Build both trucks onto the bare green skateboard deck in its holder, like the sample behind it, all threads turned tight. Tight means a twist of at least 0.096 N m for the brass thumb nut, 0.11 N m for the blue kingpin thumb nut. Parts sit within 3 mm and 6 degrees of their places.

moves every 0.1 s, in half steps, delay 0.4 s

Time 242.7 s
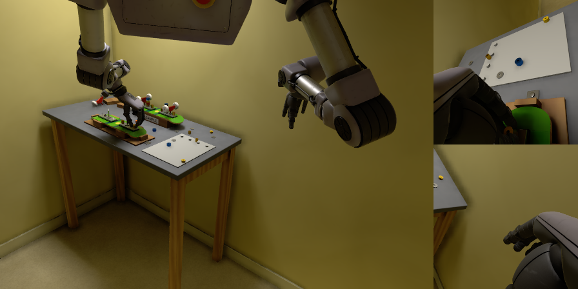C525 R571588496500600500509500600096t515488623i526605624m505606625r484606622l460602603e577548391 L419628554500600501402500518005t515463624i521443626m505444625r489460559l473462554e411554488

Lr500499499l500499499
Lr500498499l500499499
hold
hold
Lt501494498i500504499m500503499
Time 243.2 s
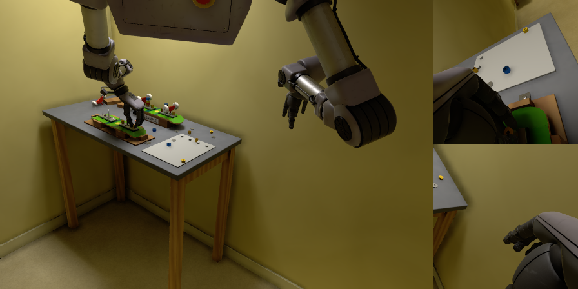C525 R570588496500600500509500600096t515488623i526605624m505606625r484606622l460602603e577548391 L419628553500600500403500523005t515464624i521443626m505444625r488458556l472460551e412553489

L500500502500492500500t500499500i500501500m500501500r500501500
L500500502500456502500t500501500i500499500m500499500
L500500500500416502500
L501500496500394500500t500501500i500499500m500499500
L502500498502388498500t500501500i500499500m500499500
L502500500502388500500t500503499i500497499m500497499
L502500500502386500500t500503500m500497499
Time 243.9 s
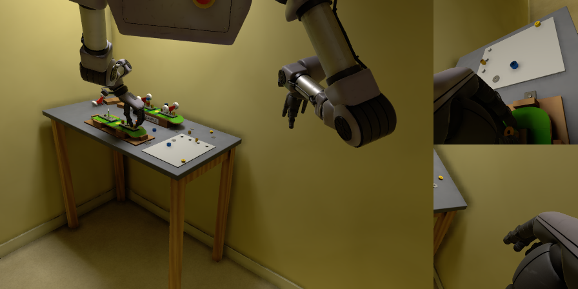C525 R570588496500600500509500600096t515488623i526605624m505606625r484606622l460602603e577548391 L419627553499600500400499494009t515466624i521442626m505442626r488458556l472460551e409558480

L502500500502384500500t500501500i500498500
L502498500502394500500i500498500r500501504l500501504
L502498500502430500500r500502506l501502505
L502500502502470500500r500502506l501502506
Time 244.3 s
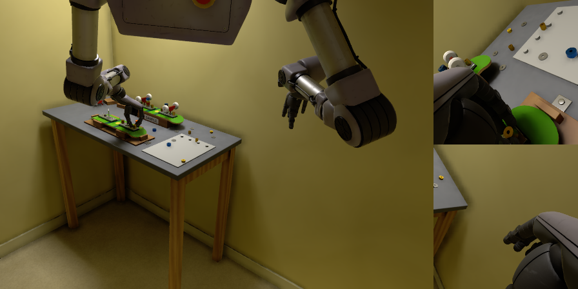C525 R570588496500600500509500600096t515488623i526605624m505606625r484606622l460602603e577548391 L419627553499600499426499432013t514468624i522440625m505440625r488458556l472460551e408564463

L498500502r500501506l500501504
Ll500500503
Lt501499500i500501500m500501500r500500503l500500502
Lt501496500i500504500m500504500
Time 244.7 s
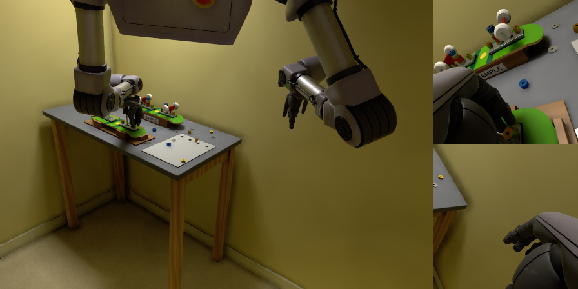C525 R571588496500600500509500600096t515488623i526605624m505606625r484606622l460602603e577548391 L419627554501600500479500402015t514468624i522437625m505438625r489460561l473462556e419568451

L500502500500502502500t500496500
Lt500496500i500504500m500504500
L500502500500510500500t500501500i500504500m500502500
L498502500500546500500i500504500m500499500
